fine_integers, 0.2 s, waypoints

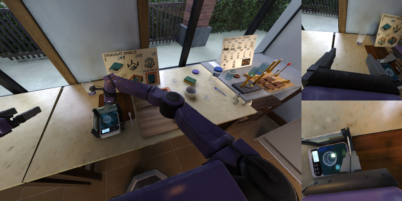R 587 148 68, -2 42 -91, 100 4 0, 6. L 523 442 230, 88 -19 -42, -21 -98 1, 94. Base. Head -16 49. Camera 125 -21 593, 63 -18 -75, -28 -96 0
58697,14844,6808,-19398,-20084,-4283,603,52340,44164,23023,25405,-2682,16157,9400,0,0,0,-2793,8548

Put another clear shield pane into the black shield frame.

58667,14867,6344,-19404,-20082,-4295,3,52333,44140,23034,25404,-2684,16159,9400,0,1,0,-2766,8529
